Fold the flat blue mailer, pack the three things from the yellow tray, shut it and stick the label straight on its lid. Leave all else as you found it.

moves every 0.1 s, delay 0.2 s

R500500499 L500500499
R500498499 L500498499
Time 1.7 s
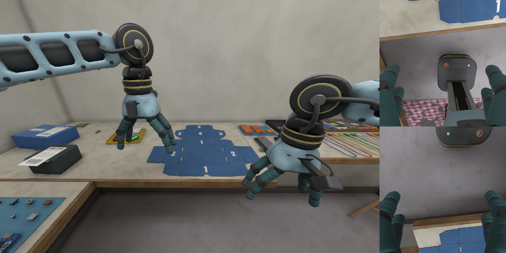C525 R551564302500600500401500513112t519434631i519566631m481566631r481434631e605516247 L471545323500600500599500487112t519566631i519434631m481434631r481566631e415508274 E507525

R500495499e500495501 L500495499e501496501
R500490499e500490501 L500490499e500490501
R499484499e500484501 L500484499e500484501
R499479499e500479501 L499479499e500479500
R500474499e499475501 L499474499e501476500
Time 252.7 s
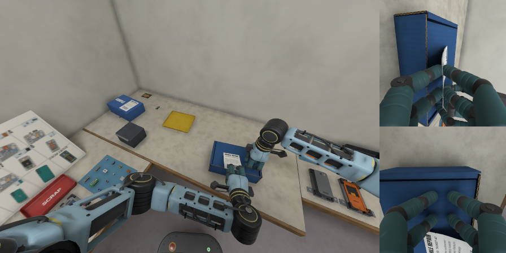C546 R570633321500600501472501404012t519486631i519514631m481514631r481486631e618569262 L545625310518546587510411545000t519506630i519494630m481495630r481506630e461601281 E503546

hold
hold
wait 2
L500501501
hold
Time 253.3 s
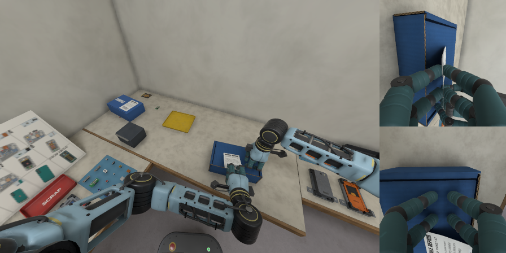C546 R570633321500600501472501404012t519486631i519514631m481514631r481486631e618569262 L545625310518546587510411545000t519506630i519494630m481495630r481506630e461601282 E503546

Rr500497501
hold
hold
R500498499 L500493500502500499500
R502491499 L501487501505501499500
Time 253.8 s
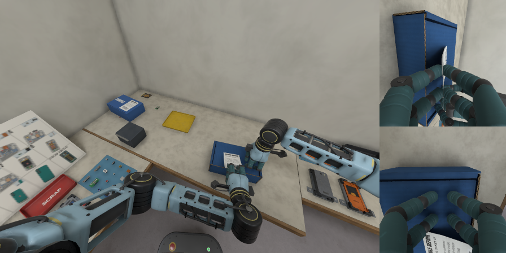C546 R570633321500600501472501404012t519486631i519514631m481514631r481486631e618569262 L545625310518546587510411545000t519506630i519494630m481495630r481506630e461601281 E503546

R504483501 L504481504507502498500
R504476504t500500499r500501500 L506480508508503498500
R505473512t500502499r500502499 L508484514508504498500
R506473521 L511491520506504498500
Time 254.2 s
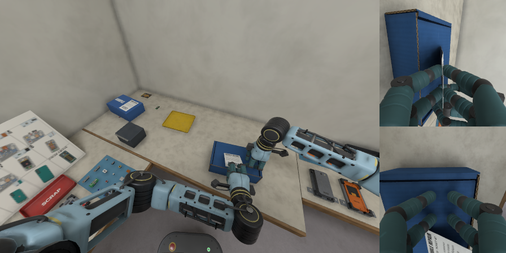C546 R570631320500600500472500404015t519483632i519514631m481514631r481483632e618568261 L546622311520543588509410542000t519506630i519494630m481495630r481506630e461600282 E503546

R504475528 L512500522504504499500
R498478531t500501500r500501500 L511506520503503499500
R486486527 L506511511
R473494520 L502514502
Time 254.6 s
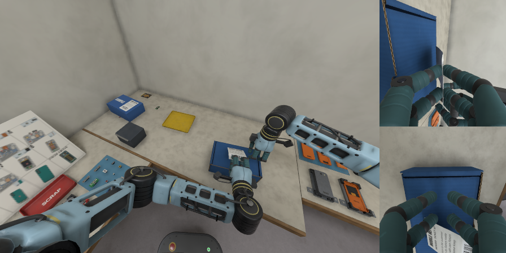C546 R573622327500600500472500404013t519485631i519514631m481514631r481485631e617566264 L550618317524535590509407534000t519506630i519494630m481495630r481506630e462598284 E503546

R464501514 L499514496500501500500
R463507510 L498513495
R470515506 L497512495
R480522503 L498513495
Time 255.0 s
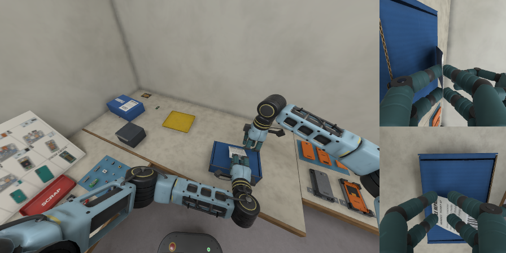C546 R566619335500600500472500404013t519485631i519514631m481514631r481486631e610567273 L552622319526534590509406533000t519506630i519494630m481495630r481506630e462598283 E503546

R489525501 L498512495
R495523500 L499511495
R498518499 L498507496
R499514499
